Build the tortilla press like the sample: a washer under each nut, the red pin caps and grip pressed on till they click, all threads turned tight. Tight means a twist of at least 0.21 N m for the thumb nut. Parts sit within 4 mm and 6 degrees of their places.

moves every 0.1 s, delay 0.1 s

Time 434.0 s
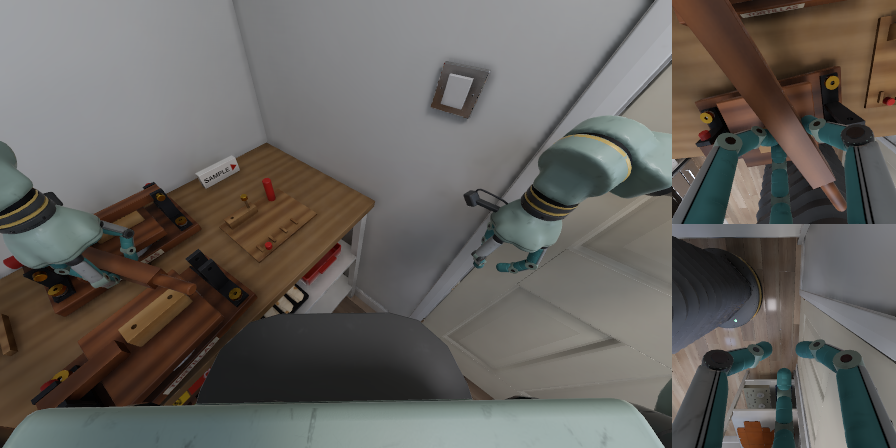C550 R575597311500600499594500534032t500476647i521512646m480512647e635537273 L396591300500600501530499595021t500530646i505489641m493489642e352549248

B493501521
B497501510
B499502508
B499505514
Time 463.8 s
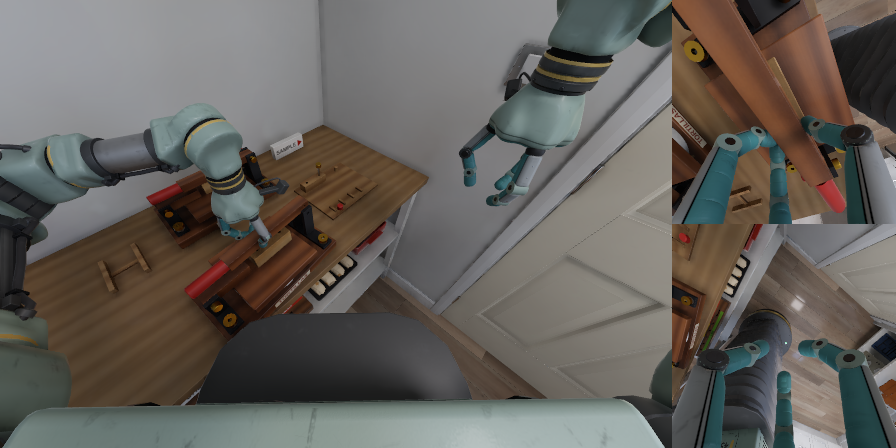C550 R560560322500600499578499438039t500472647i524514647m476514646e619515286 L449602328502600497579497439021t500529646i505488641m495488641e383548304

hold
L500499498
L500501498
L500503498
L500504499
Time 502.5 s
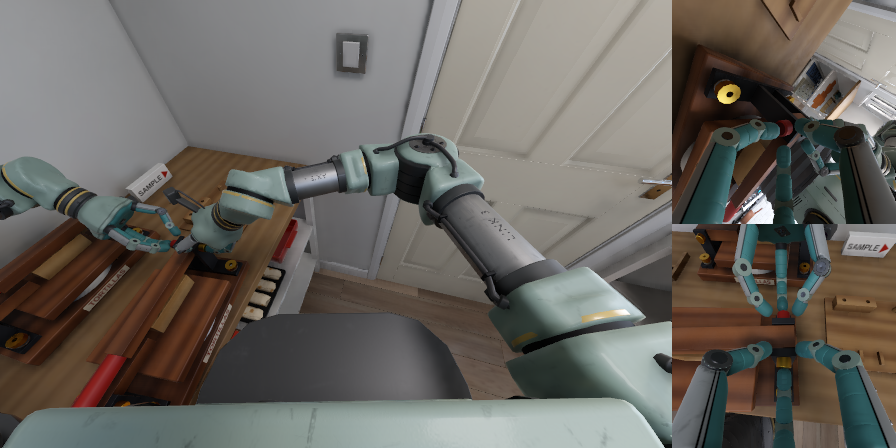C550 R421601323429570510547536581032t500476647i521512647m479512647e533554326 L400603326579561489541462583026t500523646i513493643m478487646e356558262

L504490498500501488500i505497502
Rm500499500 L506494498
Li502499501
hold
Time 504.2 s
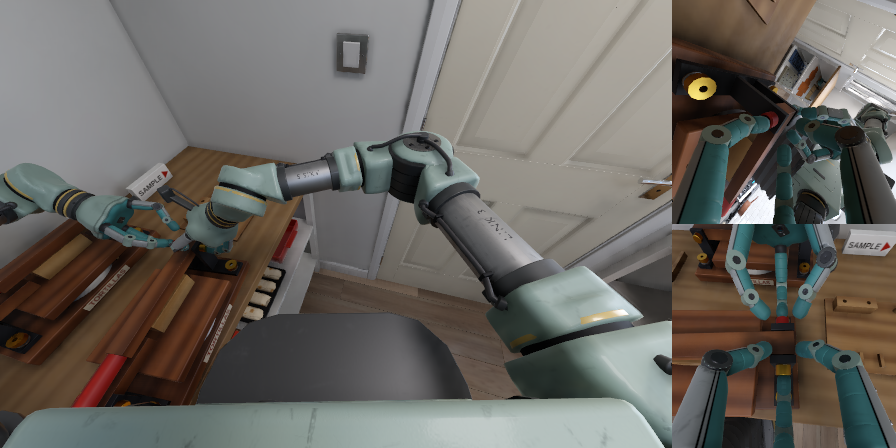C550 R419601323430571510548535580038t500476647i521512647m471517648e530553325 L402600326586549488536456582035t500524646i524486646m479488647e357560263

Rm517491496
Rm518490496 Li492504501
Rm520489495 Li490506500
R494498499m521488495 Li487507498
Rm522487494 Li486508497
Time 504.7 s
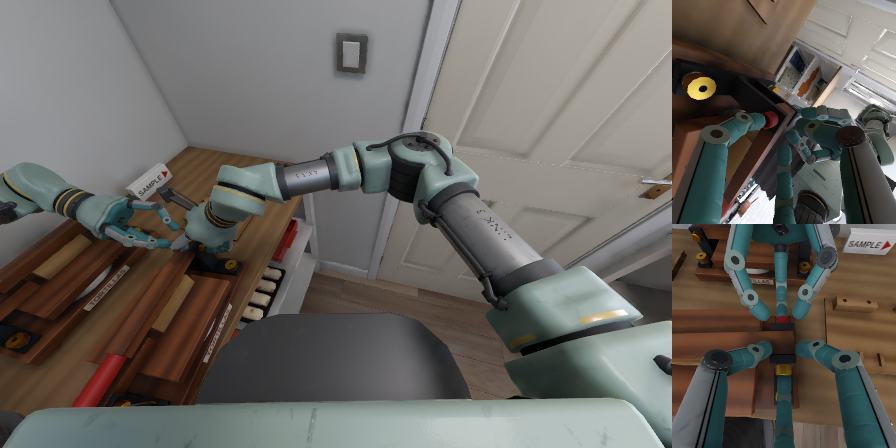C550 R419601323431572510548535580038t500476647i521512647m472517647e529552325 L402600326586550488537457582038t500524647i529483649m479488647e357559263

R498498498m523487494 L507500498i484509496
R502498497m524486493 L502500499i483510496
R506498497m525486492 L498500499i482511495
R509498497m523487491 L495499500i482511495
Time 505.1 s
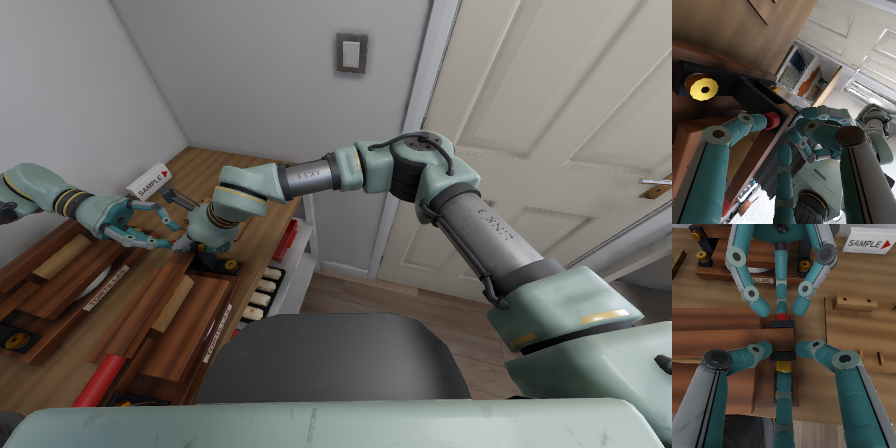C550 R420601323431571510548535580034t500476647i521512647m476514648e530552325 L402600326586549488537457582035t500524647i525485649m479488647e357560263

Rm521488490 L496498499i484510494
R505495497
L500498498
Rm509495495 Li505497501
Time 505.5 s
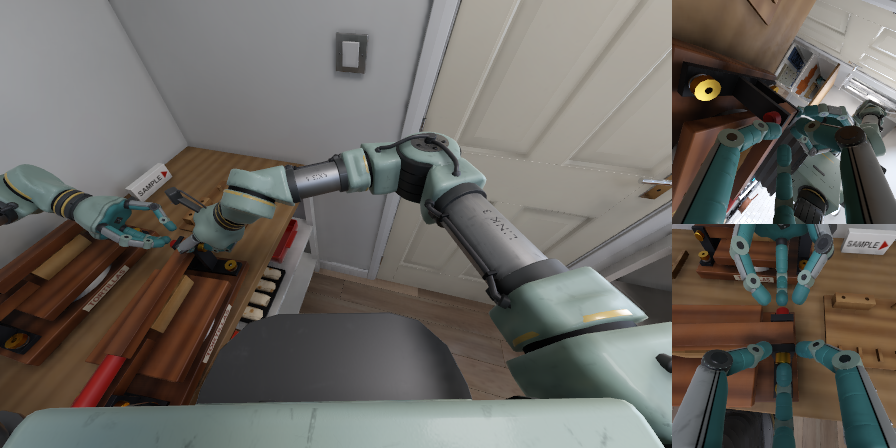C550 R422601322430570510547536581024t500476647i521512647m489506643e533553326 L400600326587547487536456582023t500524647i510495643m479488647e357560264

Rm502499498 Li510494503
Rm488507506 Li511494503
Rm484509507 Li507496502
hold
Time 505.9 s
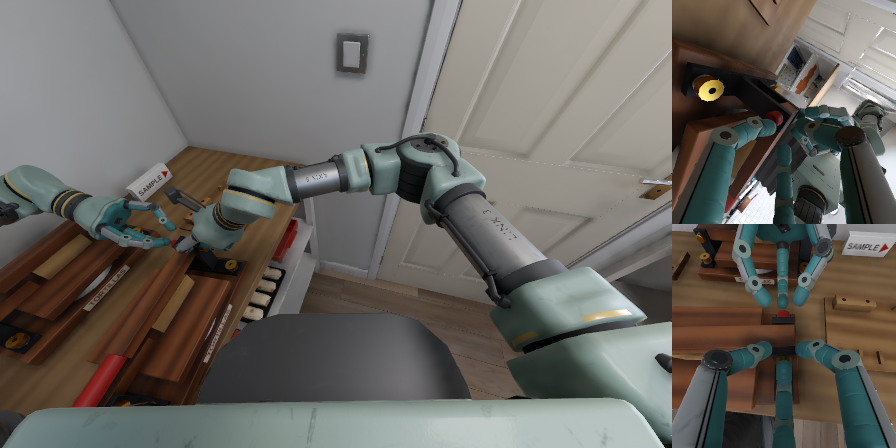C550 R422601322429570510547536581023t500476647i521512647m491505642e533554326 L400600326587547487536456582030t500524646i518490646m479488647e358560264

R503499499m488507505 L503497499
R503500499m488507504
Rm489506504 L502498499i501499500
Rm498501501
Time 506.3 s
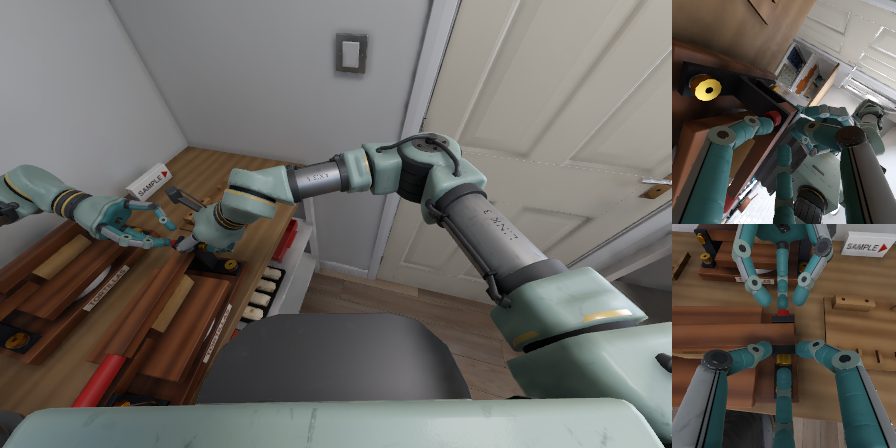C550 R422601323429570510547536581032t500476647i521512647m479512647e533554326 L400600326587547487536456582031t500524646i520489646m479488647e357560264

Rm501499500
Rm503499499
Rm502499499
hold
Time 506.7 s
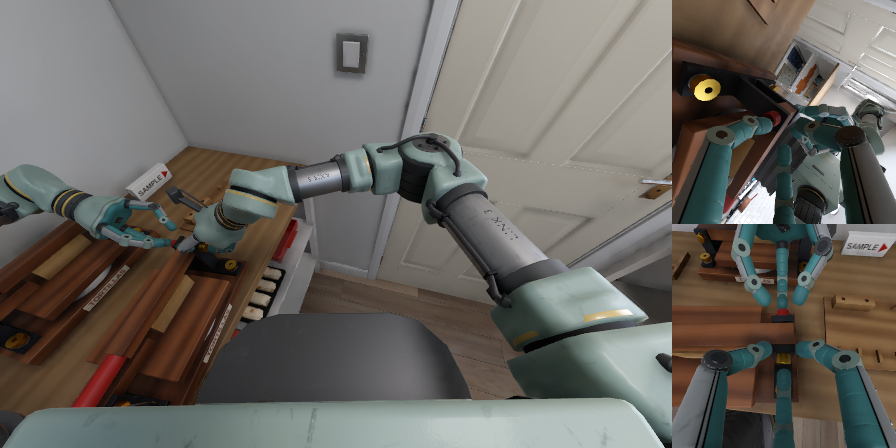C550 R422601323429570510547536581032t500476647i521512647m479512647e534554326 L400600326587547487536456582032t500524646i521488646m479488647e357560264

R503495499 L499495499
R509487498 L493487500
R515475497 L488476501
R519462496 L483465501
R522453495 L480456501
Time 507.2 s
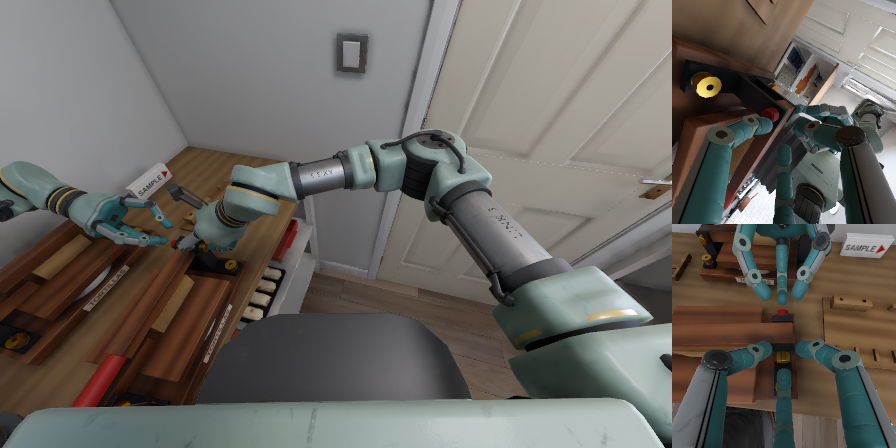C550 R424598322429570510547536581032t500476647i521512647m479512647e536552326 L399597326587547487536456582032t500524646i521488646m479488647e358559264

R523446495 L476451502
R524444495 L475449502
R522447495 L476453503
R519456495 L481461502
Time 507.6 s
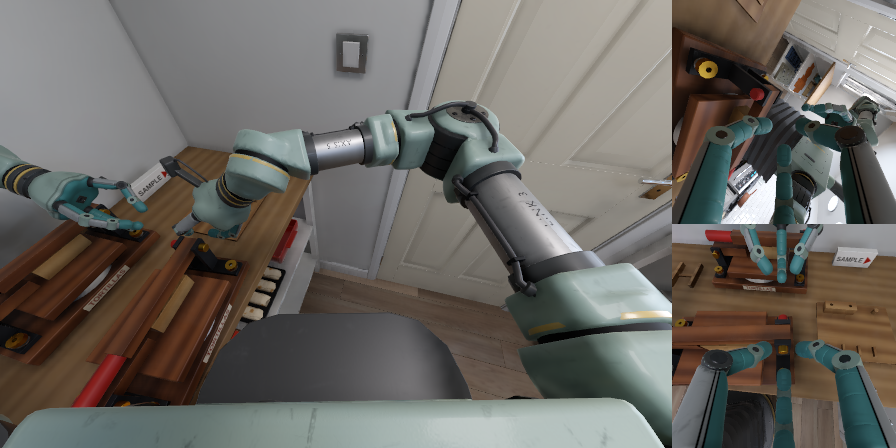C550 R430583322429570511547536581032t500476647i521512647m479512647e542541327 L391584327587547487536456582032t500524646i521488646m479488647e358555266

R513471496 L488474501
hold
hold
hold
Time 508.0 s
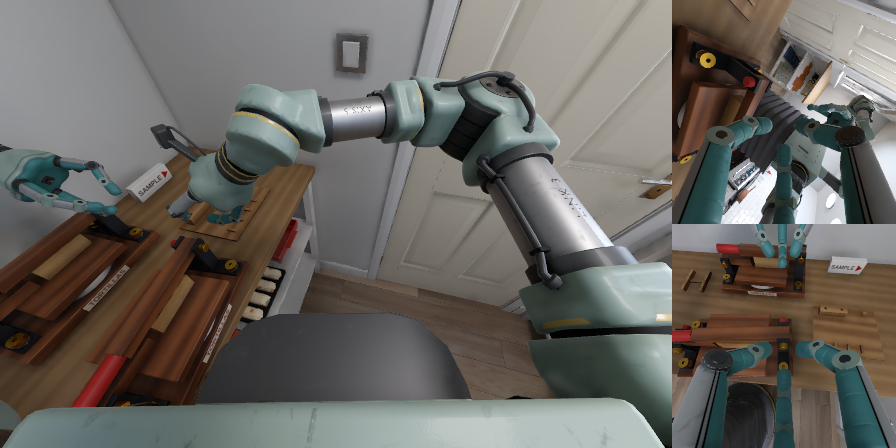C550 R435573321429570510547536581032t500476647i521512647m479512647e546533326 L386574328587547487536456582032t500524646i521488646m479488647e359551269

hold
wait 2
R501499499
R500499499 L502499497
hold
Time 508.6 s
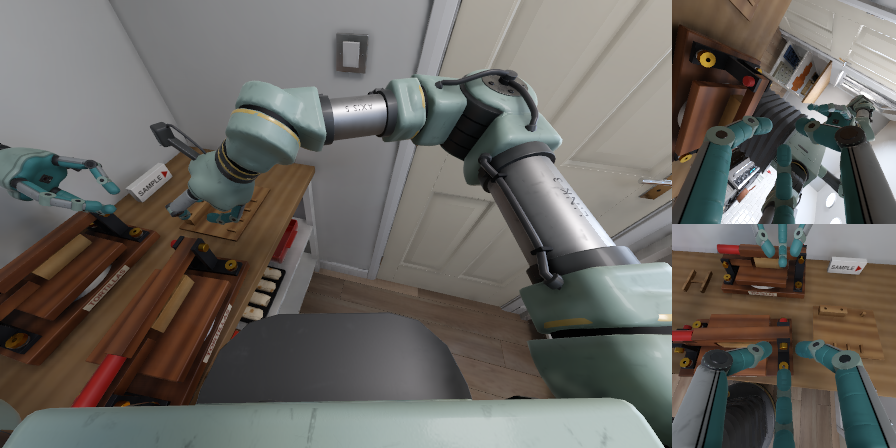C550 R435572321429570510547536581032t500476647i521512647m479512647e547533326 L385574328587547487536456582032t500524646i521488646m479488647e359551269

hold
L502499498
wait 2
R501499499 B498500500
B490502500
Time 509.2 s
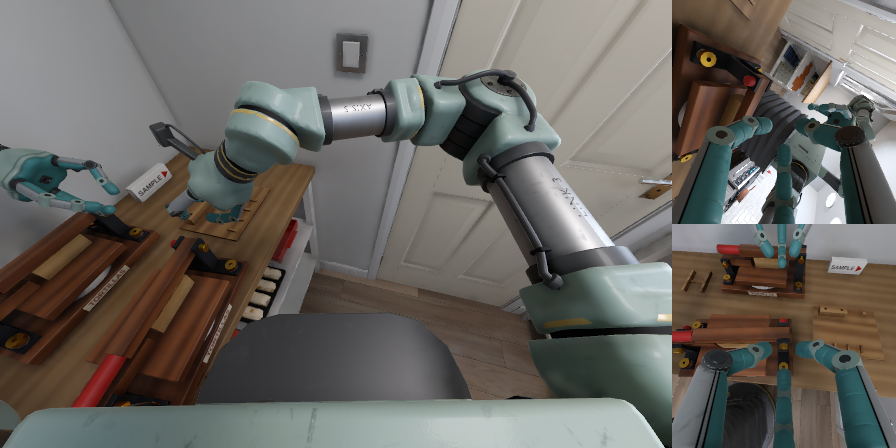C550 R435572321429570510547536581032t500476647i521512647m479512647e546533326 L385574328587547487536456582032t500524646i521488646m479488647e359551269

B478506500
B465510500
B453512500
R499497492 B444514500
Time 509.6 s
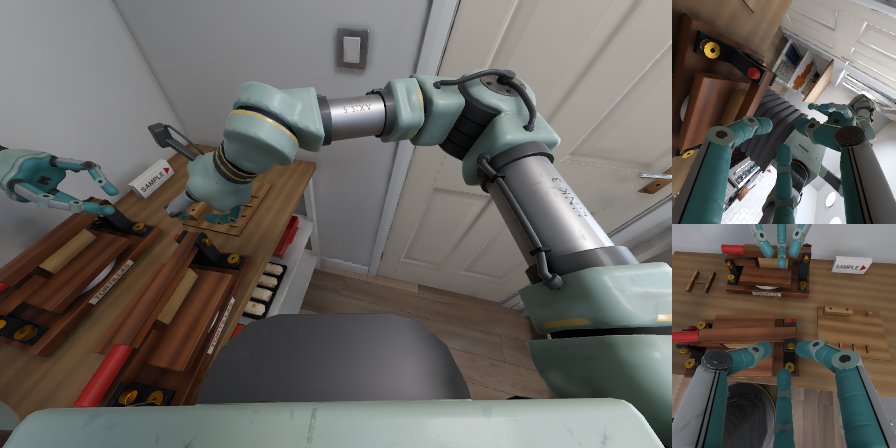C551 R434573319429570510547536581032t500476647i521512647m479512647e545533323 L385574326587547487536457583032t500524646i521488646m479488647e357551265

B439516500
B437517499
B437516499
B441515500
